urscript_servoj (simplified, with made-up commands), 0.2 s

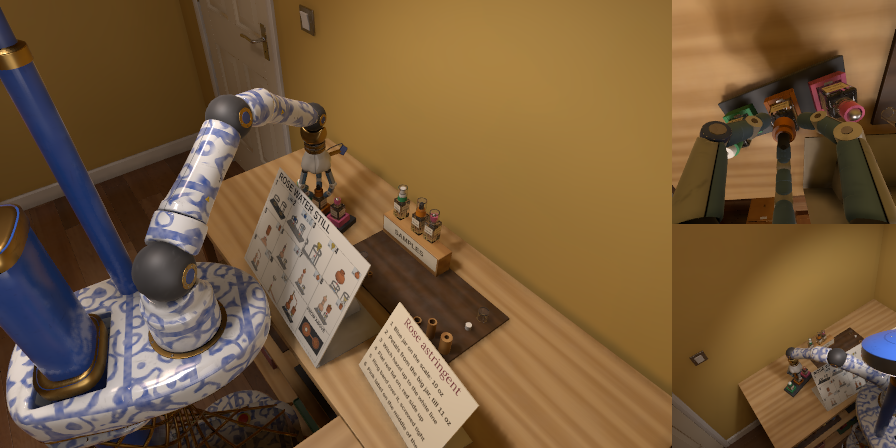R joints -56 59 -16 66 16 58 148, 458 443 101, 0 0 -100, -32 -95 0, 35, tips 0 -26 147, 22 13 147, -22 12 146. Torso joints 571. Base. Camera 217 -645 978, 19 71 -68, 96 -29 -4
servoj([-0.9830, 1.0255, -0.2750, 1.1440, 0.2787, 1.0041, 2.5816])
rq_move(192)
set_thumb([0.000, -0.026, 0.147])
set_index([0.022, 0.013, 0.147])
set_middle([-0.022, 0.012, 0.146])
set_torso([0.571])
set_base([0.000, 0.000, 0.0000])

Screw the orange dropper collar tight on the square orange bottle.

servoj([-0.9297, 1.0148, -0.1761, 1.1393, 0.1789, 0.9992, 2.1636])
rq_move(191)
set_index([0.023, 0.013, 0.147])
set_base([0.000, 0.000, -0.0002])
